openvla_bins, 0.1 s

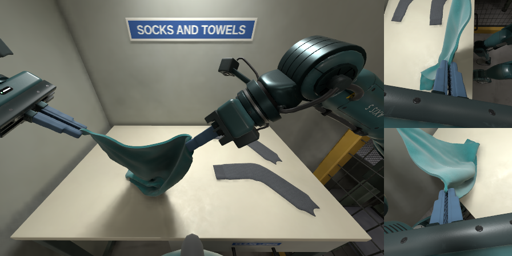R 4 33 263, -70 51 50, 48 -18 86, 3. L -248 5 276, 67 52 52, -8 75 -65, 4. Base. Head 0 34. Camera 1321, 0 -83 -56

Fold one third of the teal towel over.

132 113 115 138 116 124 0 129 115 115 121 130 123 15 128 128 128 128 128
